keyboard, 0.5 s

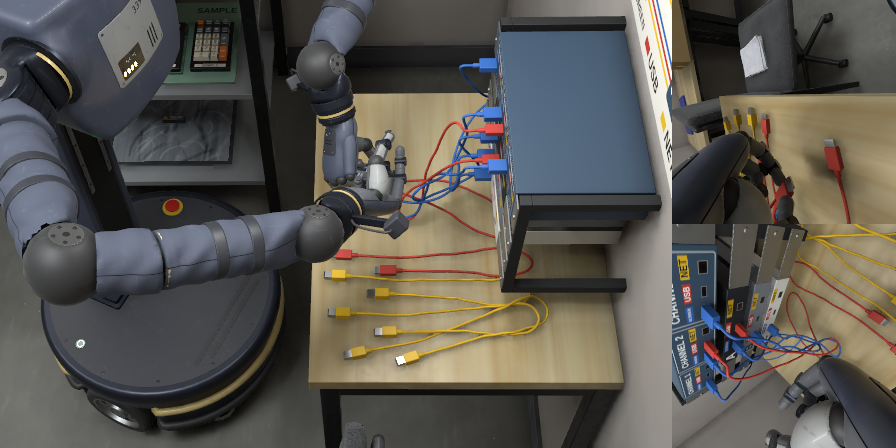R 51 1148 883, 26 -14 95, 40 91 2, 12, tips 15 28 124, 15 65 125, 6 43 74, -10 40 66, -21 39 59. L 26 1339 956, 70 71 -7, 46 -38 80, 4, tips 18 -33 106, 18 -60 108, 7 -44 63, -10 -41 57, -21 -40 51. Camera 1394, -2 84 55, 100 3 0

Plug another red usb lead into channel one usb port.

R> a11 f39 w7 k10 q16 l6 L> a7 r16 w1 i10 e16 l8 x4 ring 0 -1 -1 little -1 -1 0
